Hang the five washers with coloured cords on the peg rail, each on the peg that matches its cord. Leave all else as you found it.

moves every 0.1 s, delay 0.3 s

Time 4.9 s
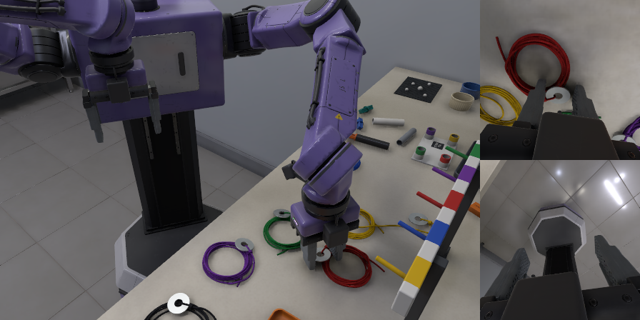C537 R448594395500600500405500470094e364532396 L536630352511599503405512470034e543551429

L500490499
L500478499499500498500e500491504
L502459498495501494500e501480510
L506446498492501490500
L511438496487501485500
L516437496485501481500
L519439495482501477500e495463525
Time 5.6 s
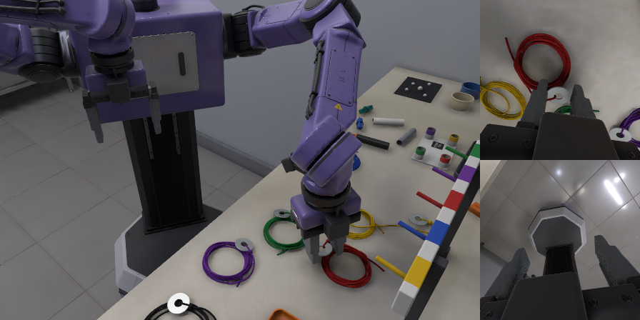C537 R448594395500600500405500470094e364532396 L536623351514599502406514470034e543548431

L520442496481502475500e494466526
L519449497479502473500e493469526
L518456499478502472500e489471524
L515468501477501471500e486475519
L514478501477501471500e482479513
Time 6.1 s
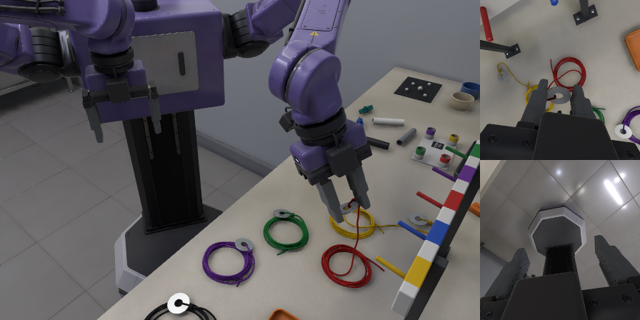C537 R448594395500600500405500470094e364532396 L543596349542588478412534466034e541532441

L518488497478501472500e481487502
L523493491480502474500e484496493
L524499487486501482500
L522502486492501490500
L515502490497500496500
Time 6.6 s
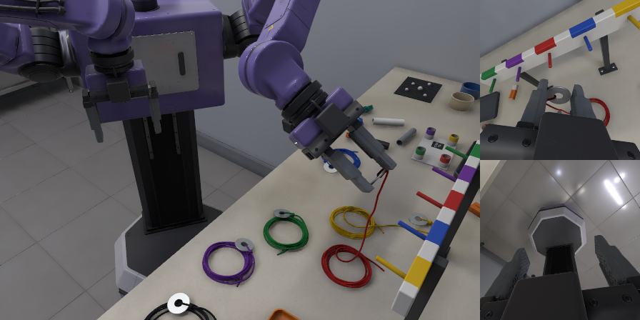C537 R448594395500600500405500470094e364532396 L551582349572550453431555452034e535521449

hold
hold
hold
hold
hold
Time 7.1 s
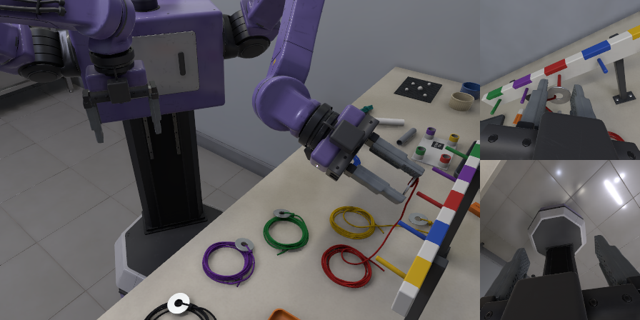C537 R448594395500600500405500470094e364532396 L559582344579531446440559446034e533523445

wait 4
L503501498
L506501495
L508502494
L508502493
L509502493
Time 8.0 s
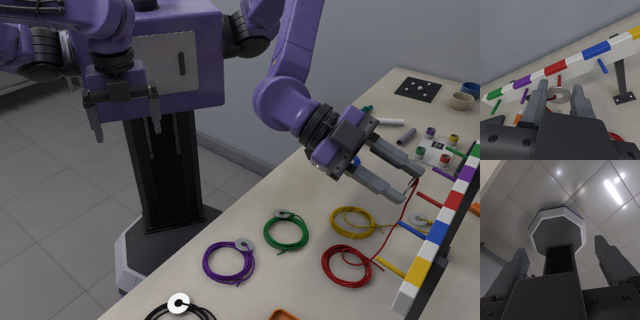C537 R448594395500600500405500470094e364532396 L559582344579531446440559446034e533523445

L509502492
L509503493
L508504494
L505502496
hold
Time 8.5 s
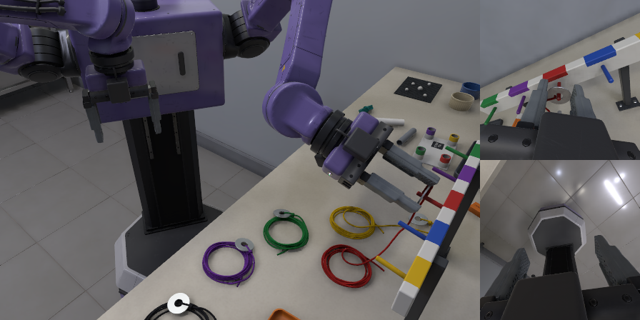C537 R448594395500600500405500470094e364532396 L563583341579531447440559446034e534525443

L500500500
hold
hold
L500500500500500500507
hold
hold
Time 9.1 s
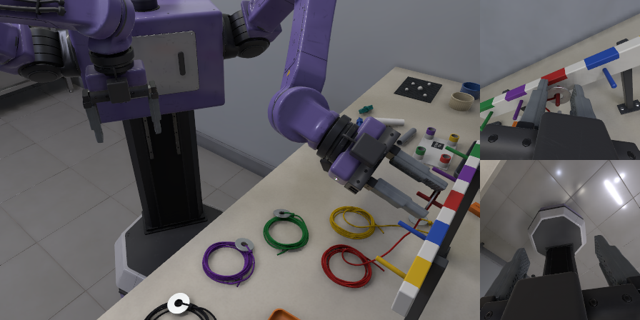C537 R448594395500600500405500470094e364532396 L565584340579531446440559446034e534527441

hold
L499500501
L492498508500500501500
L484497518501500502500e501490513
L477499535502500508500e507483527
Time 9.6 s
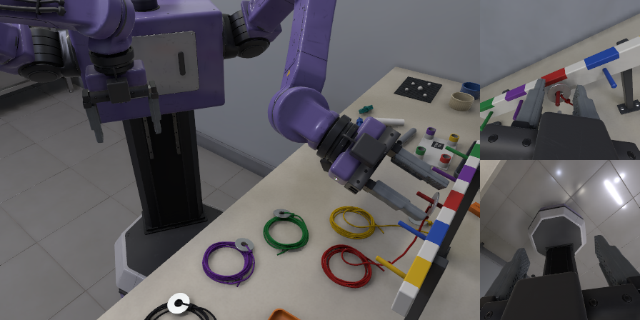C537 R448594395500600500405500470094e364532396 L565584339579531446440559446041e534527441

L479504549503500515500e517481540
L492513557505499524500e532486552
L509521557507498530500e546500558
L524530551508498533500e555516557
L533537543508497534500e556529552
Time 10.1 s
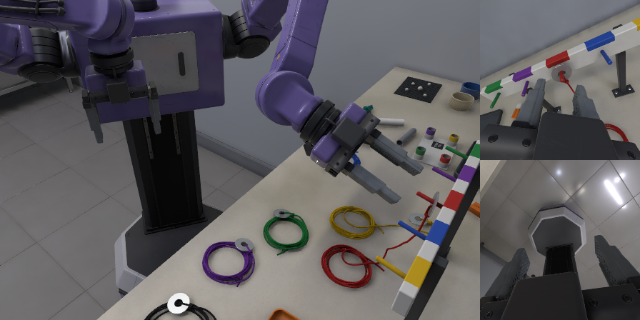C537 R448594395500600500405500470094e364532396 L558584350576538447435555447041e536522449

L539542534508497533500e552538542
L543544528509496531500e545544533
L545545521508497528500
L544546516508497524500
L535541509506497518500
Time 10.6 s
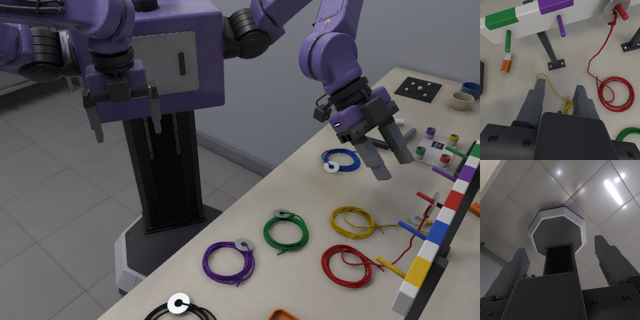C537 R448594395500600500405500470094e364532396 L567597371550574455417524449041e558528473

L524532504504498511500
L512519501502499505500
hold
hold
hold
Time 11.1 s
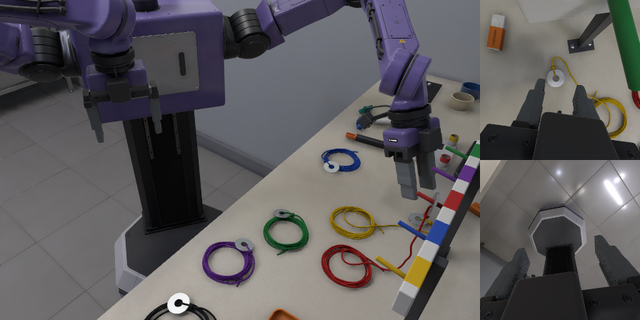C537 R448594395500600500405500470094e364532396 L585616378523591465415501447041e570544478

hold
hold
hold
hold
hold
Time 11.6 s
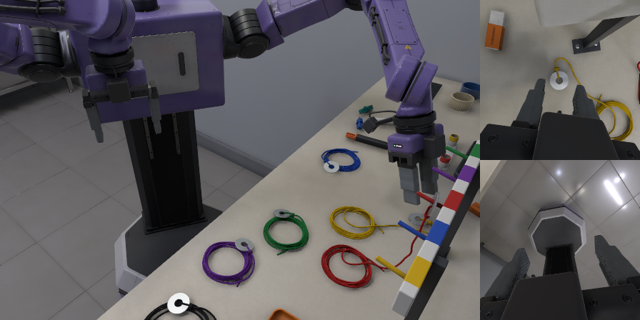C537 R448594395500600500405500470094e364532396 L586618378522591466415500447041e570545477

hold
hold
L500501499
L502508497
L504517494
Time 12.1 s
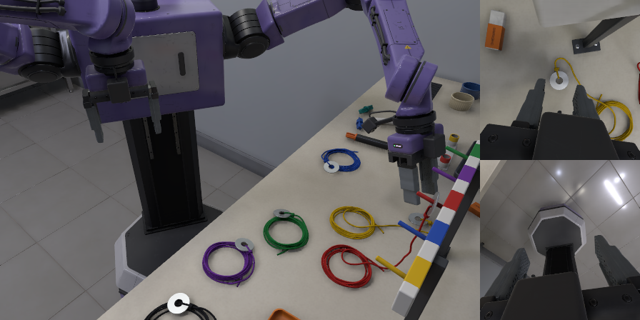C537 R448594395500600500405500470094e364532396 L586618378522591466415500447041e570545477

L505524491e502509486
L505527490
L505522491
L504516494
hold
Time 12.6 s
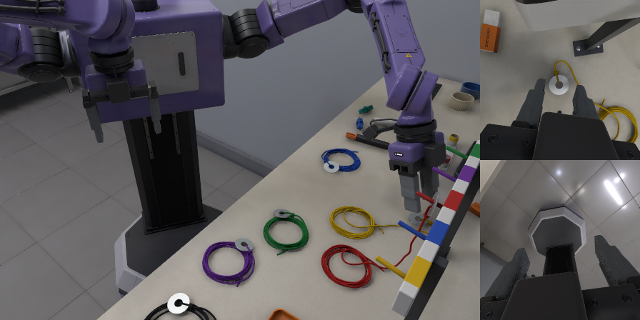C537 R448594395500600500405500470094e364532396 L587623376522591466416500447041e570546474

L500503499
L500501500
hold
hold
L500501500500500500491
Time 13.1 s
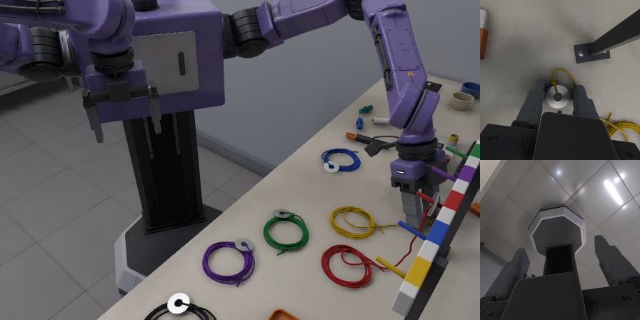C537 R448594395500600500405500470094e364532396 L588629374522591466415500447041e570548470

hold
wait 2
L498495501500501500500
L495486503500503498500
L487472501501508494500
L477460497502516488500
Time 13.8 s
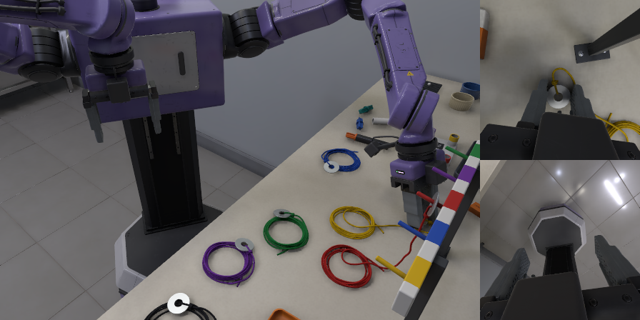C537 R448594395500600500405500470094e364532396 L588629374522591466415500447034e570548470

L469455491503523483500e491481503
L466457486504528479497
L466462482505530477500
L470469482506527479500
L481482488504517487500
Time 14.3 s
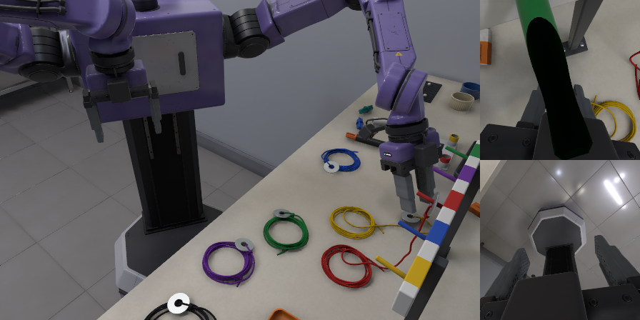C537 R448594395500600500405500470094e364532396 L581617373527589463408511462032e568543473

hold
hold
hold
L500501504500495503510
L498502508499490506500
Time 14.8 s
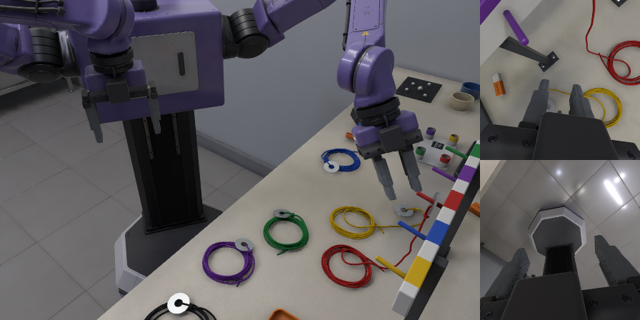C537 R448594395500600500405500470094e364532396 L570605367536584458407537495032e563536470

L498503515499481511500
L498505520499475515500
L498506524499469517500e498495506
L499507524499467517500e498495505
L503507521500465516500e497495502
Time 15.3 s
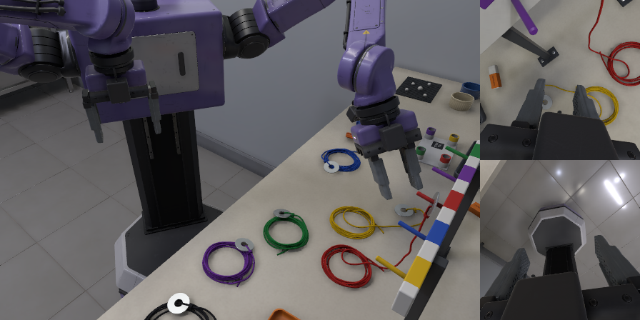C537 R448594395500600500405500470094e364532396 L570606369535585461406531484042e563535470

L509507517501464515500e496495497
L515508512501463514500e495497491
L520509508501463513500e495498488
L522511506502464511500e495500484
L522513504502467509500e496503482
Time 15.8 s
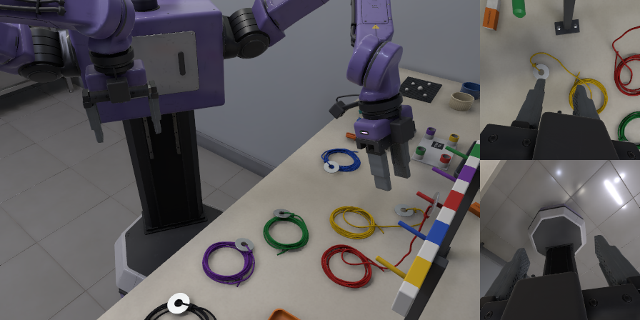C537 R448594395500600500405500470094e364532396 L571609379528593476421508439042e562533472

L518517503502474506500e498506483
L514519501501483504500
L508514501501492502500
hold
hold
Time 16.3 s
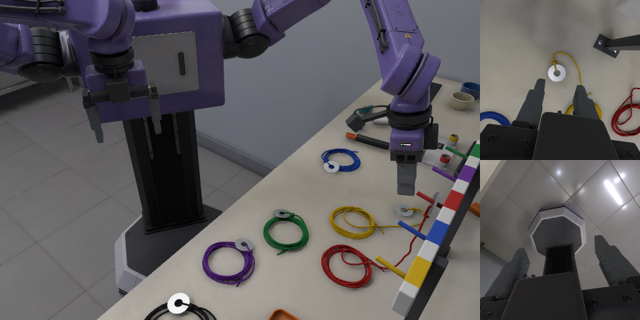C537 R448594395500600500405500470094e364532396 L580614382521597491463500407042e560533465

hold
hold
hold
L501509499
L503518498
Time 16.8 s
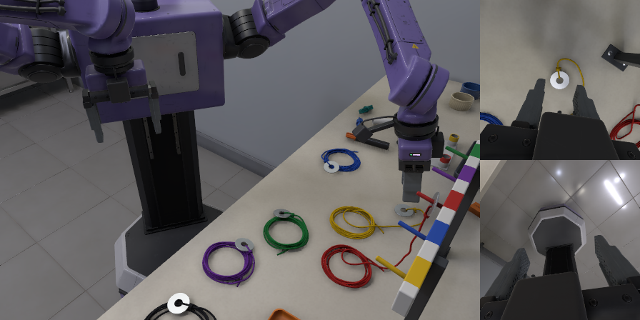C537 R448594395500600500405500470094e364532396 L582618382519598494470500405042e560535463

L504527498
L505528498
L504524499
L504517499
L502509499
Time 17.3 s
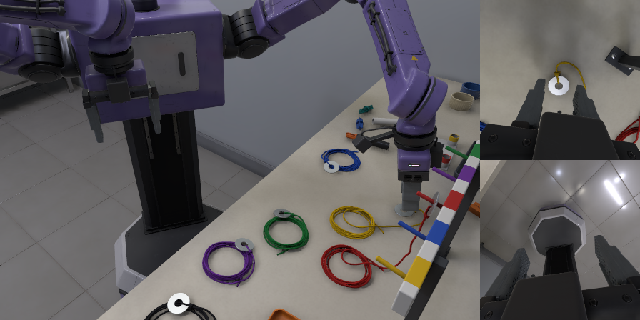C537 R448594395500600500405500470094e364532396 L583624381519598494469500405042e561537461

hold
L500501500
hold
hold
L500501500500500500491
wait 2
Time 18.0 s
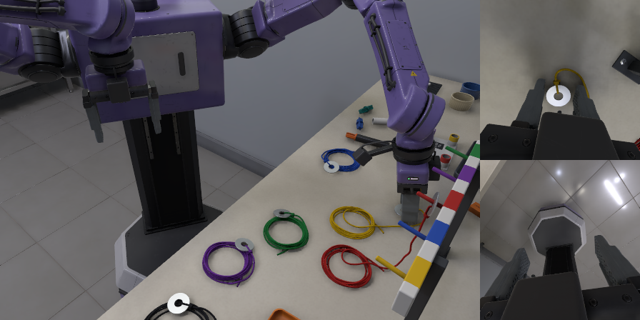C537 R448594395500600500405500470094e364532396 L584630381520598494469500405042e561539459

L500501500500500500497
L498495499500501499500e502500504
L494484498499503499500e500494507
L487468494498508496500e495486510
L478454487497517492500e489478510
L470448479497525487500e485476507
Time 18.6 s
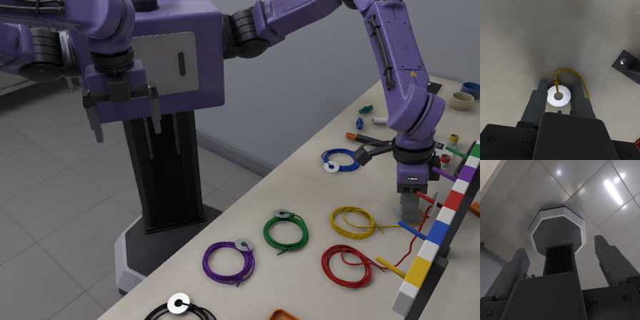C537 R448594395500600500405500470094e364532396 L584630381520598494469500405034e561539459

L465449474497530483500e483477503
L464454471498532481500
L465458469499533479500
L465461467500533477500
L464465467501532475500e476486487
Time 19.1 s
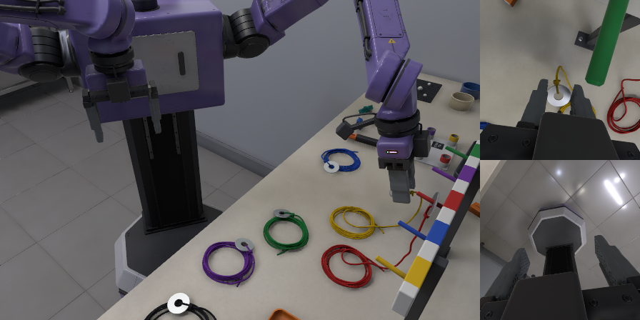C537 R448594395500600500405500470094e364532396 L574611374530594483445502417034e557531463

L464468466502531473500e475488484
L465471465503530472500e474491481
L466475463505529470500e470492477
L466479463506528468500e468495474
L467484462507526467500e465499471
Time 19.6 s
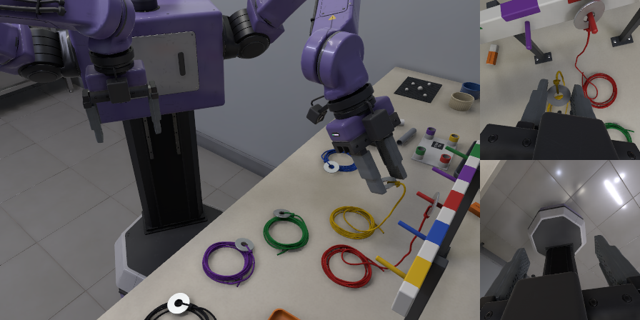C537 R448594395500600500405500470094e364532396 L559594360548580464417529453034e547524458

L467487461508524466500e463502469
L469491460509521464500e462508466
L470493458510520463500
L475495456511517463500
L481497453511515464500
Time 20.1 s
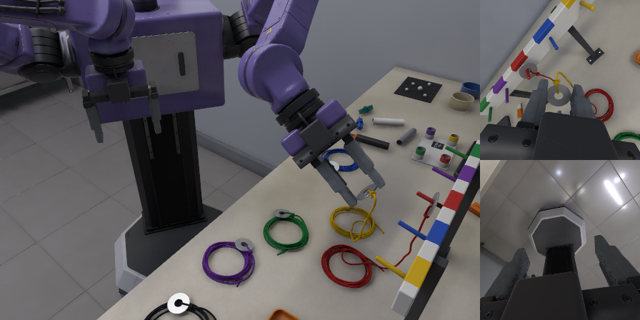C537 R448594395500600500405500470094e364532396 L544585343563557447430571493034e532522446

L491499456509511469500
L503502463506507479500e487528475
L509502475503504489500e498521484
L510501488
hold
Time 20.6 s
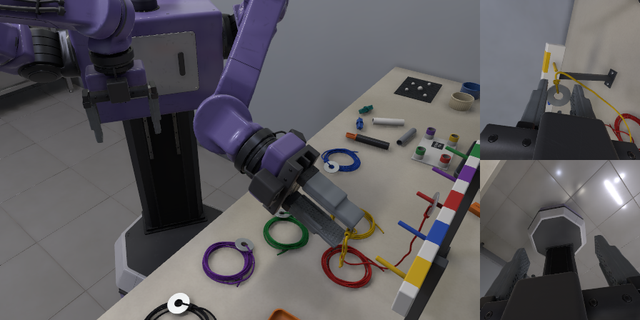C537 R448594395500600500405500470094e364532396 L533583323572529437479596520034e516531431

L502499500499500499500
hold
hold
hold
hold
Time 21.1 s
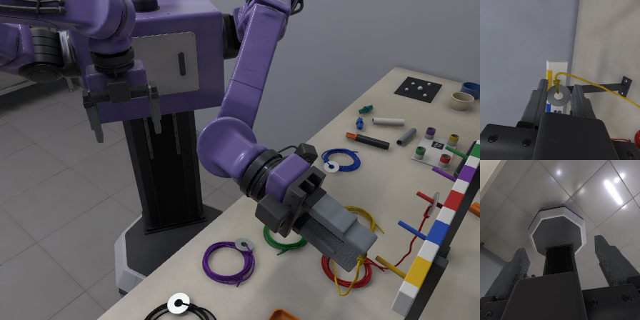C537 R448594395500600500405500470094e364532396 L536584317572524435489597523034e515536427

hold
hold
L503501498
L505501495
L508502493
L508502493
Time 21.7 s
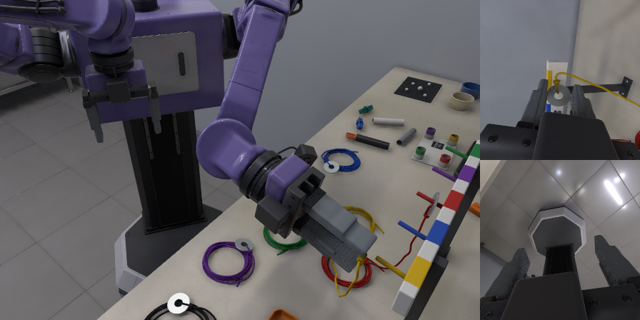C537 R448594395500600500405500470094e364532396 L536584317572523435490597523034e515536426

L510502492
L511502492
L511504492
L509505493
L506503495
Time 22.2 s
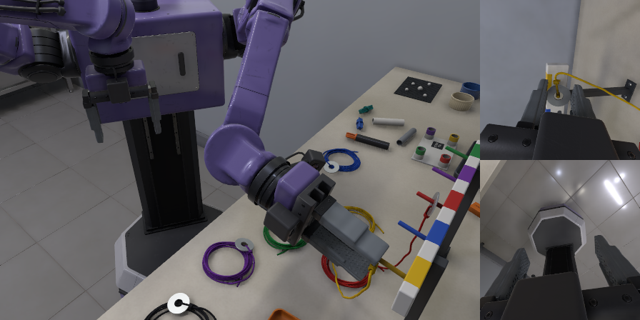C537 R448594395500600500405500470094e364532396 L539585314572523435490597523034e516538425

hold
hold
hold
L500500500500500500507
hold
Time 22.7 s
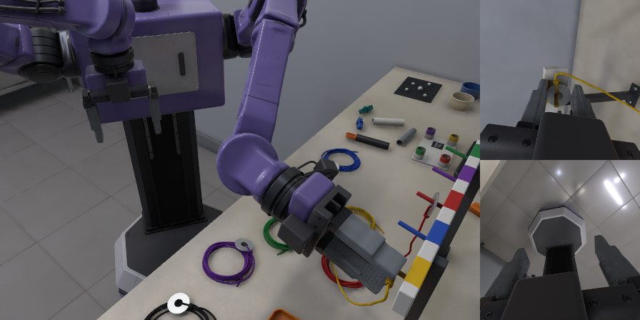C537 R448594395500600500405500470094e364532396 L542586311572523435490597523034e517542423

L499500501
L490498508500500501500
L480497518501500504500
L469498530505499512500e503474517
L463502540509497521500e511471522
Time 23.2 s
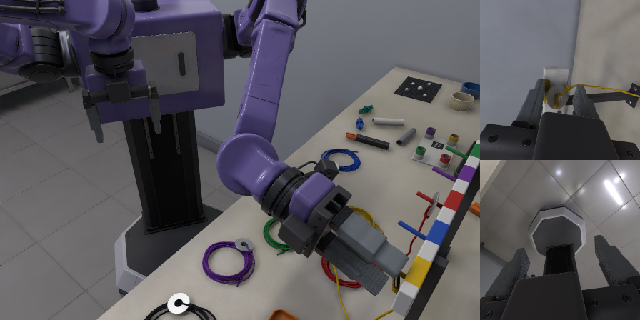C537 R448594395500600500405500470094e364532396 L542586311572523435490597523041e517542423

L467509541513495530500e521477522
L473516538516494536500e527486518
L479521534518492539500e531497513
L479524533519491539500e531504509
L477526535520490538500e528509505
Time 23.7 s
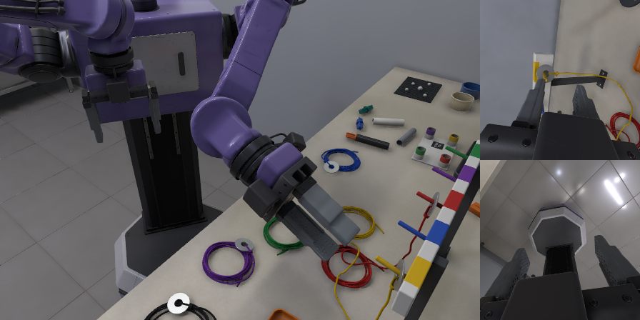C537 R448594395500600500405500470094e364532396 L530587324567543439469590530041e519531431

L474528537520489536500e526512502
L472530540521488535500
L470533541522488533500
L469536541523488531500
L470537539522489528500
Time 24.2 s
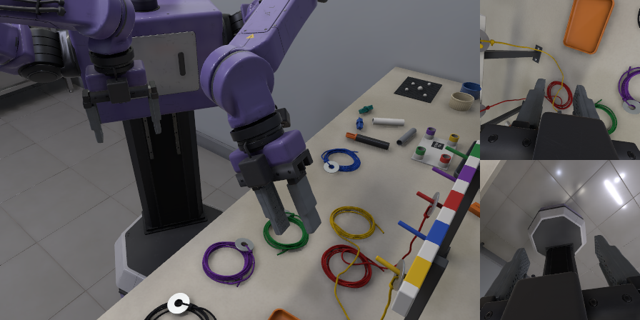C537 R448594395500600500405500470094e364532396 L520597339535587465423548542041e532532435

L475535531518491522500
L483530522513493515500e512520495
L490520512507496508500
hold
hold
